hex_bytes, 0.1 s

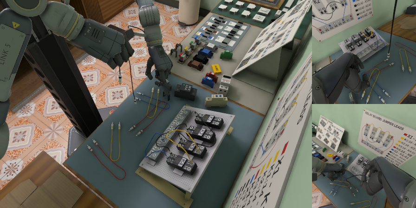R -111 371 432, 13 93 33, 94 0 -35, 0, tips 17 40 107, 19 51 108, 7 44 68, -10 42 60, -21 41 54. L -38 603 549, -27 93 -23, -64 0 77, 10, tips 18 -30 106, 18 -65 108, 6 -44 74, -10 -40 66, -21 -39 59. Base. Camera 734, -4 80 59, 100 5 0

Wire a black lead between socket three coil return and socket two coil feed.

800800800800800800FF78008008008008008008008008008008008008008008008A07CE8317F881B7FDE53800800800800800800800800800800800800800800800800800800
